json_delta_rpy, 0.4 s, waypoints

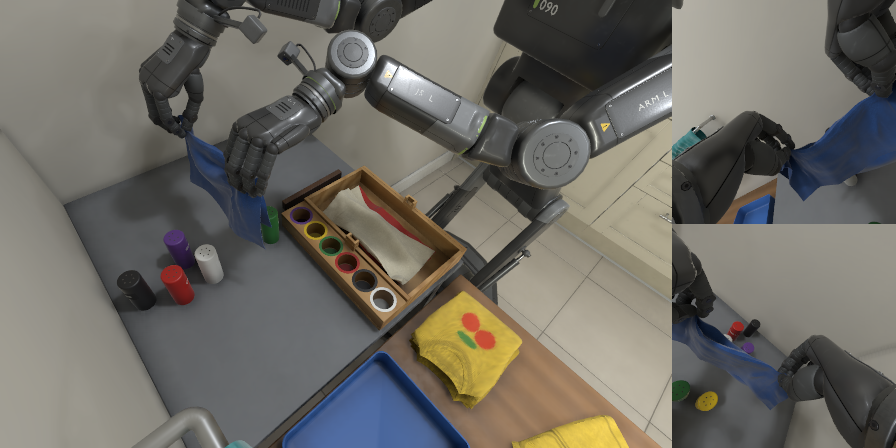R 707 -178 244, 1 -5 -100, 97 25 0, 0, tips 14 48 121, 17 58 125, 4 55 125, -13 51 122, -28 53 109. L 668 -23 243, 46 11 -88, -86 -20 -47, 0, tips 17 -51 120, 26 -57 126, 3 -54 124, -13 -50 122, -27 -53 110. Base. Camera 764 342 608, -37 -50 -78, -86 51 8

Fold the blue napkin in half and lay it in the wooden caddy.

{"right": {"position": {"x": -18.1, "y": 8.5, "z": -0.3}, "rotation": {"roll": 0.6, "pitch": 0.0, "yaw": -1.0}, "thumb": {"thumb_x": 5.3, "thumb_y": 21.4, "thumb_z": -11.4}, "index": {"index_x": 2.2, "index_y": -19.5, "index_z": -8.1}, "middle": {"middle_x": 0.2, "middle_y": -7.5, "middle_z": -3.3}, "ring": {"ring_x": 0.0, "ring_y": -0.1, "ring_z": 0.0}, "little": {"little_x": 0.1, "little_y": 0.0, "little_z": 0.0}}, "left": {"position": {"x": -16.0, "y": 9.8, "z": 0.4}, "rotation": {"roll": -0.2, "pitch": 0.5, "yaw": -0.6}, "thumb": {"thumb_x": 2.4, "thumb_y": -20.2, "thumb_z": -11.6}, "index": {"index_x": -6.1, "index_y": 18.7, "index_z": -8.2}, "middle": {"middle_x": 1.2, "middle_y": 6.7, "middle_z": -3.5}, "ring": {"ring_x": 0.0, "ring_y": 0.1, "ring_z": 0.0}, "little": {"little_x": -0.1, "little_y": 0.1, "little_z": 0.0}}, "base": {"forward": -0.2, "left": 0.2, "turn_left": 0.0}}
